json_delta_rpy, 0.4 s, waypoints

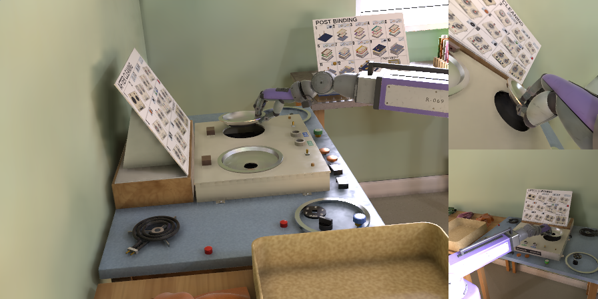R 729 -206 105, 50 -12 -86, 84 -17 51, 0, tips 17 44 119, 20 57 121, 4 53 122, -12 56 118, -28 61 108. Base. Camera 667 1332 662, 11 -91 -39, -99 -9 -8

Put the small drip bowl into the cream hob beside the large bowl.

{"arm": {"position": {"x": 0.8, "y": 1.7, "z": 0.2}, "thumb": {"thumb_x": 0.2, "thumb_y": 32.8, "thumb_z": -21.5}, "index": {"index_x": -1.1, "index_y": -22.9, "index_z": -11.1}, "middle": {"middle_x": 0.8, "middle_y": -21.9, "middle_z": -14.9}, "ring": {"ring_x": 0.2, "ring_y": -2.3, "ring_z": -0.9}, "little": {"little_x": 1.0, "little_y": -4.5, "little_z": -1.0}}}
